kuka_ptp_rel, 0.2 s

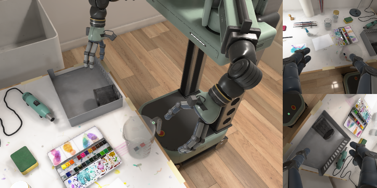R joints -13 86 11 11 -67 -34, 536 -18 215, 27 24 -93, 67 65 36, 103, tips 0 -61 145, 12 59 147, -12 59 147. L joints 52 90 8 38 -73 21, 472 477 292, 65 -13 -75, -19 -98 1, 101, tips 0 60 146, 12 -59 147, -12 -58 147. Torso joints 715. Camera 758 783 902, -32 -59 -74, -88 48 0

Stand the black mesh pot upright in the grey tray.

R: PTP_REL {A1 -2.41, A2 -2.50, A3 1.3, A4 -3.45, A5 3.77, A6 -4.34}
R: GRIP(103.9)
L: PTP_REL {A1 2.93, A2 1.42, A3 2.2, A4 -1.01, A5 -1.82, A6 0.55}
L: GRIP(101.9)
